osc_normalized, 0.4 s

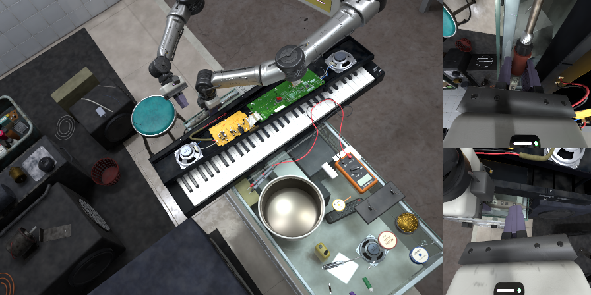R 718 -138 93, 22 80 -56, 96 -6 29, 0. L 649 -69 18, 15 6 -99, 23 97 9, 22. Base. Camera 1081 688 1476, -20 -38 -90, -65 74 -16

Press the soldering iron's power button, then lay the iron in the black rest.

[0.067, 0.260, -0.175, 0.000, 0.000, 0.000, 1.00, 0.000, 0.000, 0.000, 0.000, 0.000, 0.000, 0.99, 0.000, 0.000, 0.000]
